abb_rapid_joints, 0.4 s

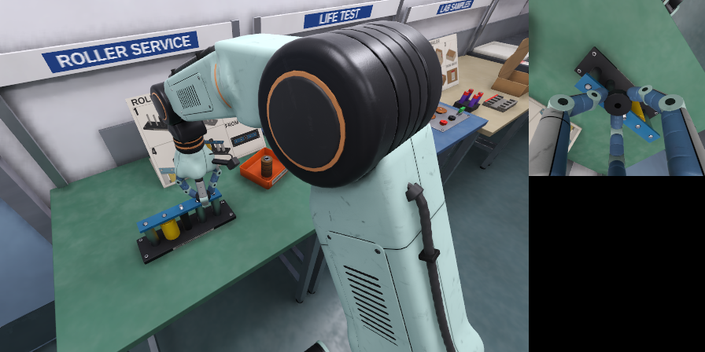R joints -7 15 90 -2 65 -98, 479 58 150, -1 -1 -100, -26 96 0, 30, tips 0 -22 146, 20 12 146, -21 12 146. Torso joints 201. Base. Camera 45 164 605, 61 -41 -68, -56 -83 0
MoveAbsJ [-7.2,15.1,90.4,-1.8,64.8,-97.5], vmax, fine, tool0;
g_MoveTo 30.2;
Set_thumb [0.0,-21.7,146.4];
Set_index [20.4,11.7,146.3];
Set_middle [-21.0,11.8,146.3];
Set_torso [201.2];
Set_base [0.0,0.0,0.0];

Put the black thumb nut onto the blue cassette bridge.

MoveAbsJ [-12.1,21.4,81.5,-2.3,67.3,-105.2], vmax, fine, tool0;
g_MoveTo 15.5;
Set_thumb [0.0,-9.8,141.5];
Set_index [5.4,3.1,138.8];
Set_middle [-5.4,4.3,139.4];
